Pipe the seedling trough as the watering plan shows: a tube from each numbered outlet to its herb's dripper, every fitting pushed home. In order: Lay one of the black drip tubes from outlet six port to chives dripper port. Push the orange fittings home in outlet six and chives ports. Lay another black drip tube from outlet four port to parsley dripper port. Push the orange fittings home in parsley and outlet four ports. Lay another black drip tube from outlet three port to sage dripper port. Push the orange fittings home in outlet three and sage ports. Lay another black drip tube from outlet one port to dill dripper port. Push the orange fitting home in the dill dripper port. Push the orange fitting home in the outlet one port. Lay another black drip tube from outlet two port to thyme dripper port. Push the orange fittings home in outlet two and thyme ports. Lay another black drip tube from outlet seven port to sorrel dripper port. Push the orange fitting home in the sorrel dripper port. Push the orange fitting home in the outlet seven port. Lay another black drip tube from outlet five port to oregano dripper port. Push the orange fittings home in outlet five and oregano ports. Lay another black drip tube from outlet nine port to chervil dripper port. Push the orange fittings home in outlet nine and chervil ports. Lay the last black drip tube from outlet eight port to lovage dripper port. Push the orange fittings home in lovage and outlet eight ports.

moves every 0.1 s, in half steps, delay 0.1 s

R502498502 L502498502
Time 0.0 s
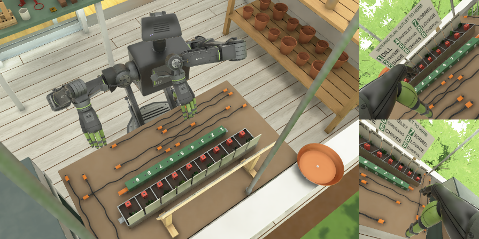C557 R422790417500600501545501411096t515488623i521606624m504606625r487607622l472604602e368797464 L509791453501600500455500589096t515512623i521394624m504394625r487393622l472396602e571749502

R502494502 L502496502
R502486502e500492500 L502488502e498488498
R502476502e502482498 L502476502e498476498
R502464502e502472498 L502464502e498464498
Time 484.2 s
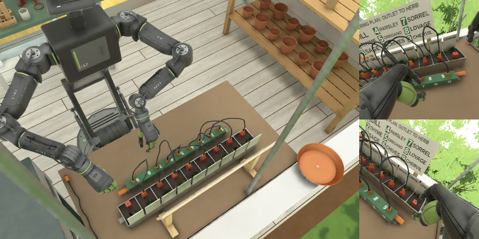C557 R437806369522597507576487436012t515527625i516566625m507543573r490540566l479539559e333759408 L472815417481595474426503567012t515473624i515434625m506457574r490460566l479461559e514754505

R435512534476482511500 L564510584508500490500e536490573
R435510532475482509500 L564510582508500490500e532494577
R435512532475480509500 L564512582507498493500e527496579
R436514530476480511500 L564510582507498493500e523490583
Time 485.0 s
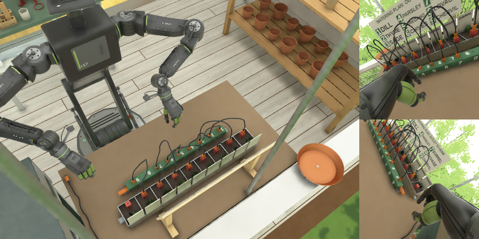C557 R410812380512596475592480466012t515527625i516566625m507543574r490540566l479539560e309758419 L499820450493598483426506567012t515473624i515434625m506457574r490460566l479461559e524751537

R447522522472480511500 L553498568508500490500e499492571
R449524522474480511500 L553496568508500490500e495490570
R449526522474478511500 L551496568508498490500e493496574
R449524520471478509500 L553498568508498490500e489498573
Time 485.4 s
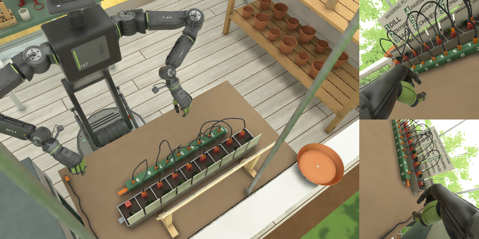C557 R397818384510588454598483488012t515527625i516566625m507543574r490540566l479539560e298756429 L513820467502599490426508567012t515473624i515434625m506457574r490460566l479461559e524750558

R449526520471480509500 L551498568508498490500
R449526520472480511500 L551498568506498491500
R447526520474480511500 L551498568506500491500
R449524520473480509500 L553498566508500490500
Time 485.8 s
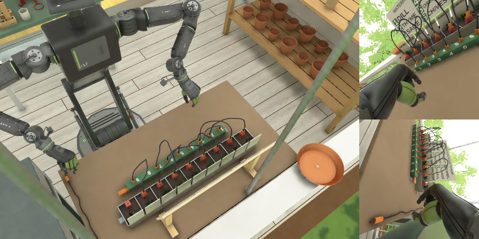C557 R386823388512577438599490507012t515527625i516566625m507543574r490540566l479539560e291753436 L525820482509600495426509566012t515473624i515434625m506457574r490460566l479461559e519751575

R456524516475482509500 L547496558506498491500
R462524513477482510500 L540498554506498491500
R467528508481486508500 L532500543507500493500
R479544506491492504500 L518500523
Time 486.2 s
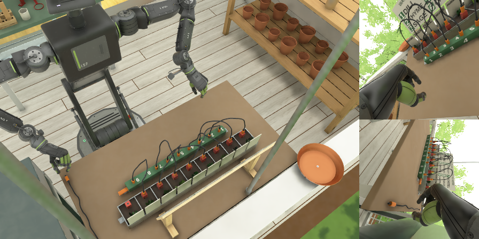C557 R378827391516567428598498520012t515527625i516566625m507543574r490540566l479539560e288751440 L534819493515599500426511566012t515473624i515434625m506457574r490460566l479461559e515752584

R490550502
R498530500
R500508500
hold
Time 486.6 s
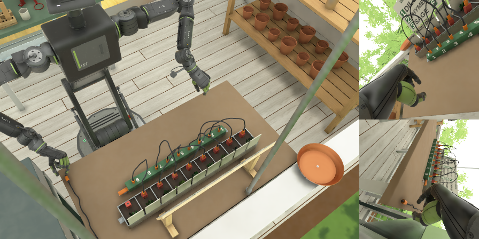C557 R375836391518565426597500524012t515527625i516566625m507543574r490540566l479539560e289753438 L537820496516599502426511566012t515473624i515434625m506457574r490460566l479461559e513752586

hold
hold
hold
R499500496 L500500500
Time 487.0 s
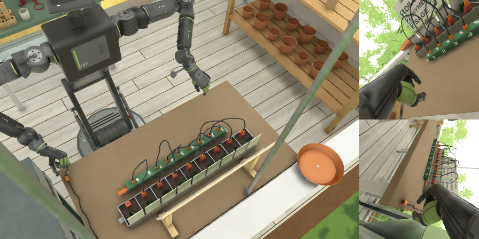C557 R375836391518565426597500524012t515527625i516566625m507543574r490540566l479539560e289753438 L537820496516599502426511566012t515473624i515434625m506457574r490460566l479461559e513752586

L500500498
hold
hold
R500502500
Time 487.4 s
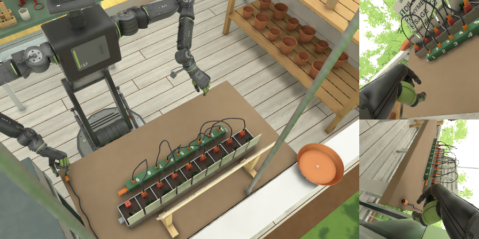C557 R375836391518565426597500524012t515527625i516566625m507543574r490540566l479539560e290753438 L537820496516599502426511566012t515473624i515434625m506457574r490460566l479461559e513752586

R506518501500502500500
R512534500500504500500
R512536500500504500500
R510532500500504500500
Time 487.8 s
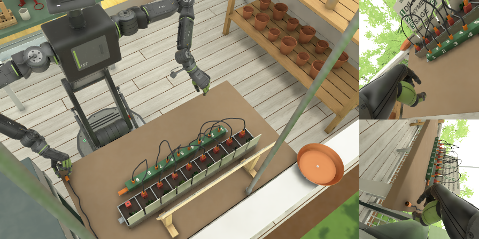C557 R377842391516565426598500521012t515527625i516566625m507543574r490540566l479539560e293757434 L537820496516599502426511566012t515473624i515434625m506457574r490460566l479461559e513752586

R504524501
R500516502
R498514502
R500512500
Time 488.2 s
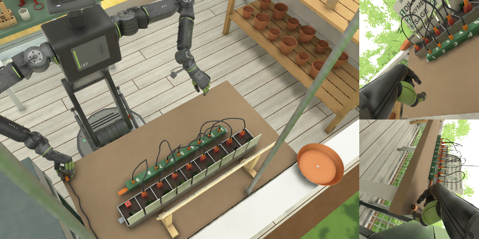C557 R378847391516565425598500520012t515527625i516566625m507543574r490540566l479539560e295759432 L537820496516599502426511566012t515473624i515434625m506457574r490460566l479461559e513752586

R500506500
hold
Rt500502499i500501500
Rt500506498i500497499m500500499r500501499l500500499
Rt500505499m500500497r500500497l500500497
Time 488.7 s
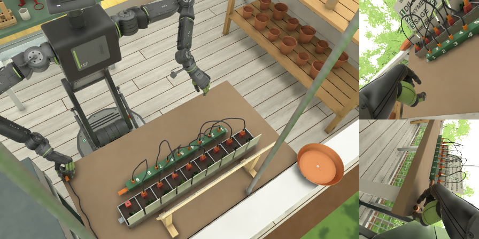C557 R378848391516565425598500520011t515529624i516566625m507543574r490540566l479539560e296760431 L537820496516599502426511566012t515473624i515434625m506457574r490460566l479461559e513752586

R500502500t500506499i500495499
R500504498t501507499i501494499m500500497r500500497l501500497
Rm500500497r500500497l501501498
Rt500502500i500499500m500500497l501501498
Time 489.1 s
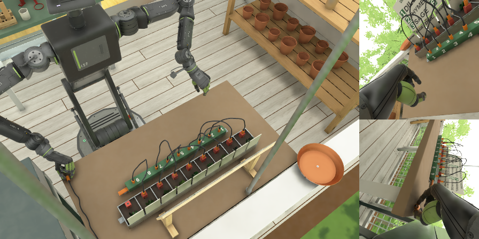C557 R378848391516565425598500520004t515534623i516562624m507543571r490540563l479540557e296760431 L537820496516599502426511566012t515473624i515434625m506457574r490460566l479461559e513752586

Ri500498500m500500497r500500497l500500498
R500500500500500500500m500500497r500501498l500500498
Rm500501498
Rt501503500l500501499
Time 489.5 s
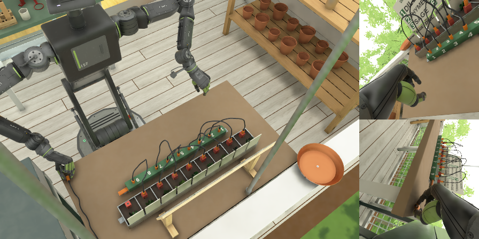C557 R378848391516564425598500521003t515534623i516562624m507543566r490540559l479540554e296760431 L537820496516599502426511566012t515473624i515434625m506457574r490460566l479461559e513752586

Ri501497499r499501499
hold
Rt500502499i500498500m500500501r500501500
R498504498t500501499i499499500m500500502r500500501l500499501
R496506499t501500500i499500501r500500502l501499502
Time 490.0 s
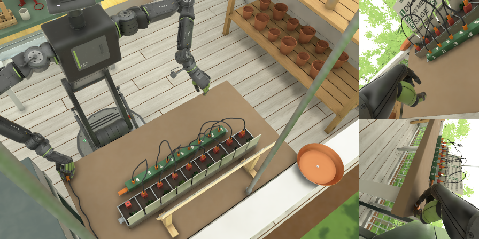C557 R378848391516564425598500520003t515535624i516562624m507544566r490541558l478541553e296760431 L537820496516599502426511566012t515473624i515434625m506457574r490460566l479461559e513752586

Rt501500500m499500503r500499503l501499502
R498506498t501499500i500501500l501499502
Rm500500503r500500502l500500502
Rr500500502l500500502
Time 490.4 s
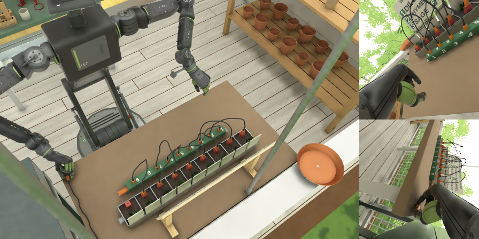C557 R378848391516564425598499521004t515534624i515562625m506544569r490541561l479540555e296760431 L537820496516599501426511566012t515473624i515434625m506457574r490460566l479461559e513752586

Rt500503500i500498500m500500502
Rt501509498i501492498m500499500
Rt502515496i502486496m500500497r500500497l500500498
Rt502516494i503484494
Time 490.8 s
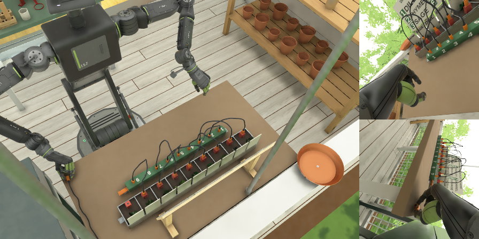C557 R378848391516564425598499521003t515535624i515562625m506544571r490541563l479540557e296760431 L537820496516599502426511566012t515473624i515434625m506457574r490460566l479461559e513752586

Rt502514495i503484494m500500497
Rt502514495i503484495m500500497r500500497l501501498
Rm500500497l501501498
Rm500500497r500501497l501501498
